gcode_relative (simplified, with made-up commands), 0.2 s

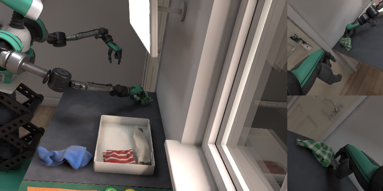R 769 40 31, 52 28 -81, 60 55 58, 25, tips 15 19 124, 15 74 126, 6 44 74, -10 40 67, -21 39 60. L 589 324 147, 7 -15 -99, -86 49 -14, 31, tips 15 -15 124, 15 -78 125, 6 -43 74, -10 -40 66, -21 -39 60. Base. Camera 620 -1492 808, 10 89 -44, 99 -4 13

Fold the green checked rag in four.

T1 G91 G1 X4.5 Y6.9 Z-0.8 A0.0 B0.0 C0.0 S25.0
T2 G91 G1 X0.0 Y0.0 Z0.0 A0.0 B0.0 C0.0 S31.0
